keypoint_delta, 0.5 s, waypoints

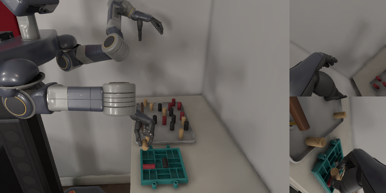R -11 541 648, -3 74 -67, 99 11 7, 9, tips 15 30 124, 15 62 125, 7 45 64, -10 42 58, -22 41 53. L 26 184 1073, 31 95 9, -95 30 10, 96, tips 15 12 123, 21 -106 124, 4 -106 125, -13 -107 122, -28 -104 102. Base. Camera 1471, -1 45 89, 100 2 0

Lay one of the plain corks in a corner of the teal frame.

R498520498510493492493490490t501507498i501494498m500500500r501500501l501499500 L500500500 B500500500
